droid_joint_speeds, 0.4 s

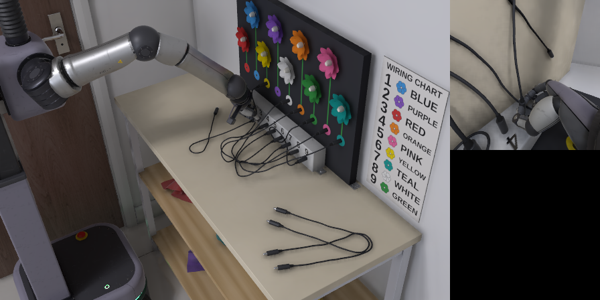R joints 116 20 -3 68 -136 32 15, 638 -281 31, 61 -30 -74, 0 93 -38, 2, tips 17 28 90, 16 47 92, 6 38 52, -9 36 47. Torso joints 724. Base. Camera -101 -1474 1013, 36 70 -62, 87 -50 -6

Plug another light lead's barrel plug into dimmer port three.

[-0.03, -0.02, -0.02, -0.07, 0.00, 0.04, 0.04, 1.00, 0.000, 0.000, 0.000, 0.000, 0.000, 0.000, 0.000, 0.000, 0.000, 0.000, 0.000, 0.000, 0.000, 0.000, 0.000, 0.000]
